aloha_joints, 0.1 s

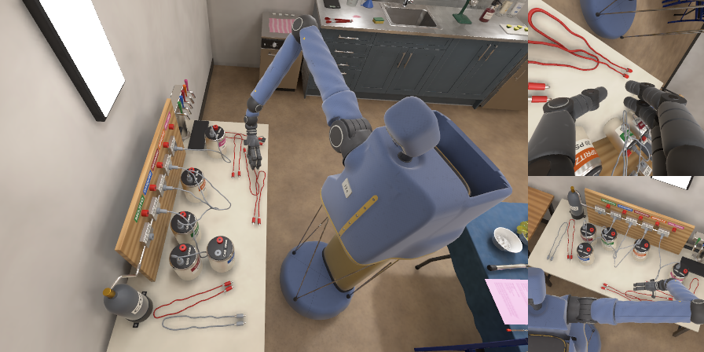R joints 8 108 -61 117 -18 33 12, 364 -549 202, 10 66 -74, -14 75 65, 28, tips 0 -26 176, 15 25 178, -15 25 178. Torso joints 817. Base. Camera 657 349 1460, -21 -53 -82, -95 29 6
[0.135, 1.877, -1.065, 2.045, -0.306, 0.583, 0.212, 0.18, 0.000, -0.026, 0.176, 0.015, 0.025, 0.178, -0.015, 0.025, 0.178, 0.817, 0.000, 0.000, 0.000]

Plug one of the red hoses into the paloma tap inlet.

[0.050, 1.871, -0.902, 2.077, -0.520, 0.470, -0.086, 0.18, 0.000, -0.026, 0.177, 0.015, 0.024, 0.178, -0.015, 0.025, 0.179, 0.817, 0.000, 0.000, 0.000]
